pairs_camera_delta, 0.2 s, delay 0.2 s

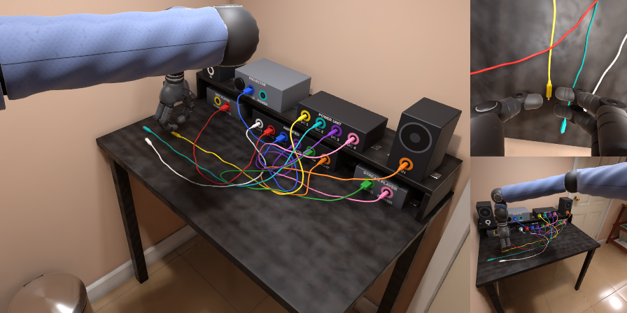R -205 -108 1362, -7 77 64, -65 45 -62, 18, tips 0 -21 159, 15 20 160, -15 20 160. Base. Camera 775, 1 -80 -60

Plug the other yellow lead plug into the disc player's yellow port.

position x=+7 y=+35 z=+17 rotation rx=+0.7 ry=-2.3 rz=+1.5 thumb thumb_x=+0 thumb_y=+0 thumb_z=+0 index index_x=+0 index_y=+0 index_z=+0 middle middle_x=+0 middle_y=+0 middle_z=+0 | base forward=+0 left=+0 turn_left=+0.0
